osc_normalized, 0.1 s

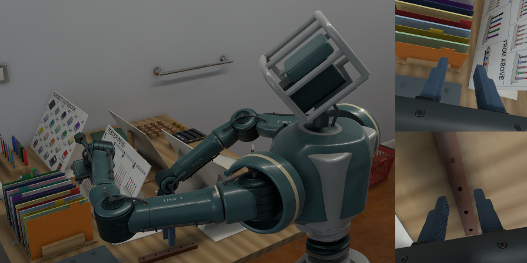R 476 78 62, -1 0 -100, -92 39 1, 35. L 651 243 290, 68 -23 -70, -31 -95 1, 35. Base. Camera -472 1038 994, 60 -70 -38, -76 -65 -1

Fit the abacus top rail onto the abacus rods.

[-0.002, 0.004, -0.052, 0.000, 0.000, 0.000, 0.37, 0.000, 0.000, 0.000, 0.000, 0.000, 0.000, 0.37, 0.000, 0.000, 0.000]
